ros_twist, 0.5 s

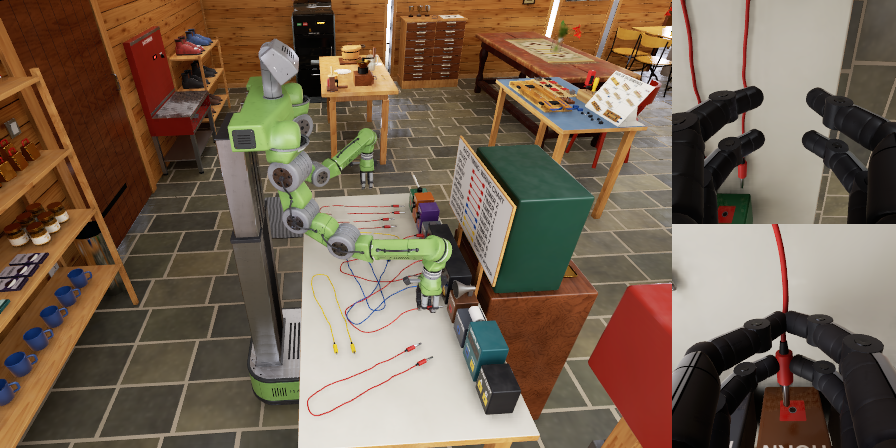R 515 -391 868, -4 0 -100, -2 100 0, 0, tips 19 -3 145, 18 6 146, -18 11 145, -18 -11 145. L 398 412 903, 0 0 -100, 0 100 0, 30, tips 18 23 147, 18 -23 147, -18 -23 147, -18 23 147. Base. Camera 186 -1363 1918, 2 82 -57, 100 -5 -3

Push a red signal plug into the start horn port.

right_twist: {linear: {x: 0.022, y: 0.008, z: -0.037}, angular: {x: 0.00, y: 0.00, z: -0.01}}
right_gripper: {position: 0.000}
right_thumb: {thumb_x: 0.000, thumb_y: 0.000, thumb_z: 0.000}
right_index: {index_x: 0.000, index_y: 0.000, index_z: 0.000}
right_middle: {middle_x: 0.000, middle_y: 0.000, middle_z: 0.000}
right_ring: {ring_x: 0.000, ring_y: 0.000, ring_z: 0.000}
left_twist: {linear: {x: 0.002, y: 0.000, z: 0.000}, angular: {x: 0.00, y: 0.00, z: 0.00}}
left_gripper: {position: 0.030}
left_thumb: {thumb_x: 0.000, thumb_y: 0.000, thumb_z: 0.000}
left_index: {index_x: 0.000, index_y: 0.000, index_z: 0.000}
left_middle: {middle_x: 0.000, middle_y: 0.000, middle_z: 0.000}
left_ring: {ring_x: 0.000, ring_y: 0.000, ring_z: 0.000}
cmd_vel: {linear: {x: 0.000, y: 0.000}, angular: {z: 0.000}}
